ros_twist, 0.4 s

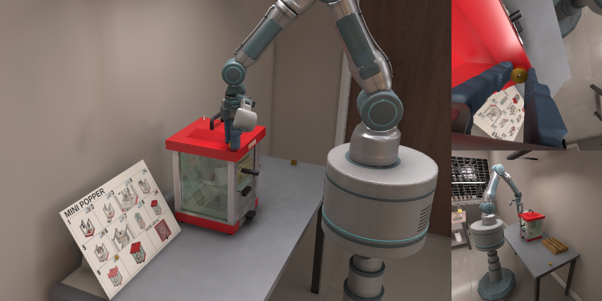R 412 242 366, -1 -1 -100, -88 47 0, 27. Base. Camera -487 1380 959, 59 -71 -39, -77 -64 0

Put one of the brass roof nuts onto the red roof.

twist: {linear: {x: 0.025, y: 0.014, z: 0.000}, angular: {x: 0.01, y: -0.01, z: -2.22}}
gripper: {position: 0.000}
cmd_vel: {linear: {x: 0.000, y: 0.000}, angular: {z: 0.000}}
